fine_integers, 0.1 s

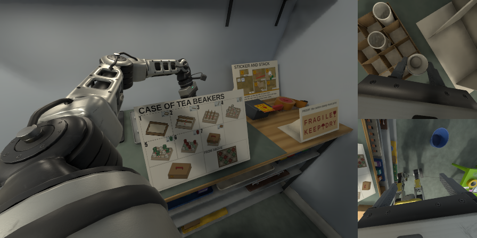R 358 -185 348, 0 0 -100, 0 -100 0, 110. L 508 466 126, 18 -36 -91, -89 -45 0, 51. Base. Head 52 36. Camera 94 69 473, 49 63 -59, 79 -61 0
35797,-18517,34779,31413,6,2,11000,50797,46601,12592,24465,-15135,5208,5102,0,0,0,9090,6356

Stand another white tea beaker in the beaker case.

35801,-18521,34778,31414,5,1,11000,50712,46581,9523,24475,-15136,5210,4610,-9,1,0,9087,6356
